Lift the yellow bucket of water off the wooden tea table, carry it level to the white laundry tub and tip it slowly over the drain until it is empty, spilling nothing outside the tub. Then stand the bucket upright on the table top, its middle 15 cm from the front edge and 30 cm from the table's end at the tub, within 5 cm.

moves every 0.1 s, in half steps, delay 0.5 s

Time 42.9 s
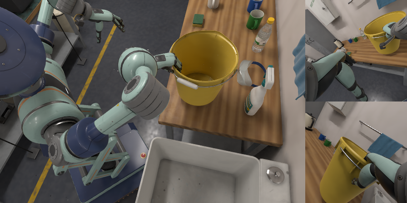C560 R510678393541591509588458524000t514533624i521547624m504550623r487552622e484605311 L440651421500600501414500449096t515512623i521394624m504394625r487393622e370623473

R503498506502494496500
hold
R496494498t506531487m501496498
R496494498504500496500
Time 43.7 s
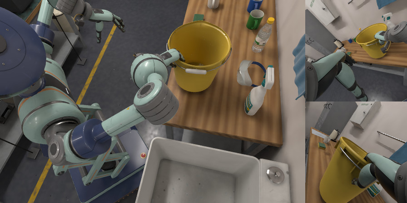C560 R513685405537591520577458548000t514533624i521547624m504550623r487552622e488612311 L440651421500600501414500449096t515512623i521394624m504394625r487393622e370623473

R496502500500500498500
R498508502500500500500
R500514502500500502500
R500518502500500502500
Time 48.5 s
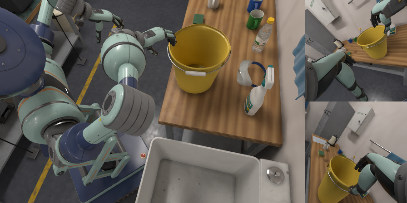C560 R498648397535592519578460548056t515511624i521582625m504582625r487582622e475592295 L440651421500600501414500449096t515512623i521394624m504394625r487393622e370623473

hold
hold
hold
hold
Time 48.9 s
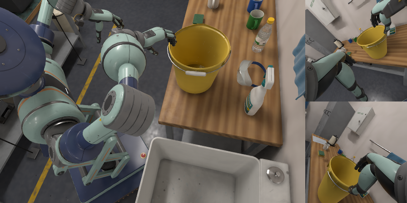C560 R498648397535592519578460548056t515511624i521582625m504582625r487582622e475592295 L440651421500600501414500449096t515512623i521394624m504394625r487393622e370623473

hold
hold
hold
hold
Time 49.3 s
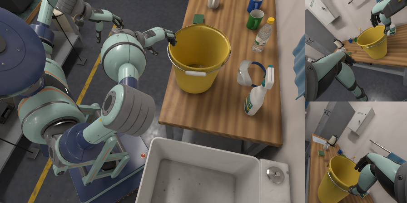C560 R498648397535592519578460548056t515511624i521582625m504582625r487582622e475592295 L440651421500600501414500449096t515512623i521394624m504394625r487393622e370623473

hold
hold
hold
hold
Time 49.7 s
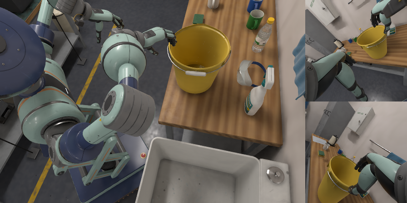C560 R498648397535592519578460548056t515511624i521582625m504582625r487582622e475592295 L440651421500600501414500449096t515512623i521394624m504394625r487393622e370623473

done
